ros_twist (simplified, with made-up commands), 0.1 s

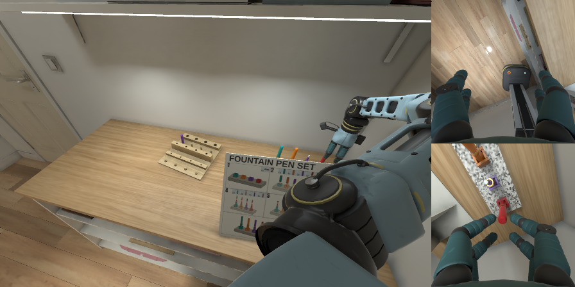R 101 -736 148, 0 0 -100, 9 -100 0, 22, tips 18 -19 131, 19 19 131, -19 18 131, -19 -18 131. L 509 213 341, 0 0 -100, 0 -100 0, 112, tips 19 66 131, 19 -66 131, -19 -66 131, -19 66 131. Base. Head -46 41. Camera 111 -62 634, 52 -54 -66, -72 -70 0

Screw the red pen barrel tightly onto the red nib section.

right_twist: {linear: {x: -0.003, y: -0.003, z: 0.003}, angular: {x: 0.01, y: 0.00, z: 0.08}}
right_gripper: {position: 0.021}
right_thumb: {thumb_x: 0.000, thumb_y: 0.000, thumb_z: 0.000}
right_index: {index_x: 0.000, index_y: 0.000, index_z: 0.000}
right_middle: {middle_x: 0.000, middle_y: 0.000, middle_z: 0.000}
right_ring: {ring_x: 0.000, ring_y: 0.000, ring_z: 0.000}
left_twist: {linear: {x: 0.000, y: 0.000, z: 0.000}, angular: {x: 0.00, y: 0.00, z: 0.00}}
left_gripper: {position: 0.112}
left_thumb: {thumb_x: 0.000, thumb_y: 0.000, thumb_z: 0.000}
left_index: {index_x: 0.000, index_y: 0.000, index_z: 0.000}
left_middle: {middle_x: 0.000, middle_y: 0.000, middle_z: 0.000}
left_ring: {ring_x: 0.000, ring_y: 0.000, ring_z: 0.000}
cmd_vel: {linear: {x: 0.000, y: 0.000}, angular: {z: 0.00}}
head: {pan: 0.00, tilt: 0.00}
